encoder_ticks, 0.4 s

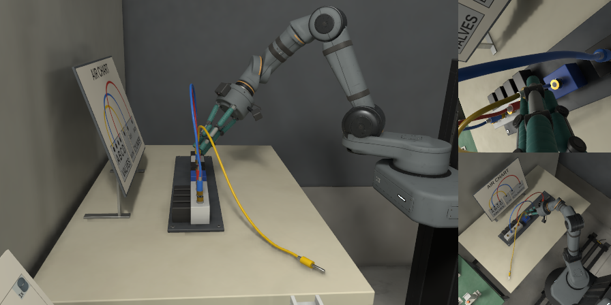R joints 32 -2 18 115 51 53 -96, 640 -128 130, 59 40 -70, 19 -91 -36, 17. Torso joints 683. Camera 680 992 442, -10 -95 -28, -99 10 3
2417,2028,2258,3353,2623,2652,958,17,683

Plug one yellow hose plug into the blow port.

2424,2030,2272,3384,2682,2648,885,0,683
